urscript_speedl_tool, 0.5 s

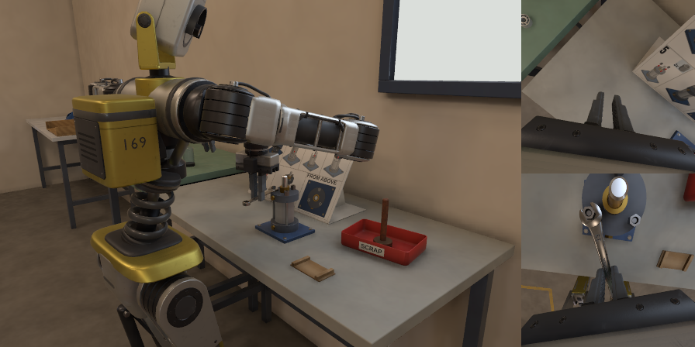R -14 337 998, 0 100 0, 85 0 -52, 12. L -190 276 1366, 17 91 37, 91 0 -42, 16. Base. Camera 473, 0 26 96, 100 2 0

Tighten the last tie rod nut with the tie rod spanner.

speedl(in_tool([0.034, -0.108, 0.000, -0.01, 0.01, 1.19]), a=5) # right
rq_move(254) # right
speedl(in_tool([0.000, 0.000, 0.000, 0.00, 0.00, 0.00]), a=5) # left
rq_move(217) # left
set_base([0.000, 0.000, 0.000])
